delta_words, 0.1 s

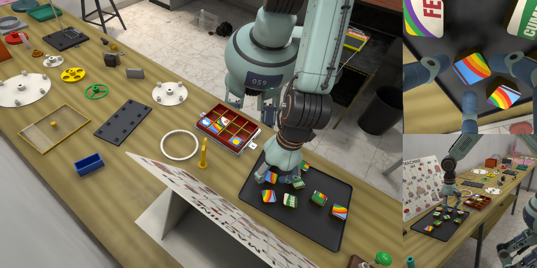R 218 569 328, 0 100 0, 2 0 -100, 46, tips 0 -31 146, 27 15 146, -27 15 146. Base. Camera 609, 3 78 63, 100 -4 0

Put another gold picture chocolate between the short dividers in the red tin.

R down 9 tipaway 0 close 1t500501500i500500500m501499500 B500500500
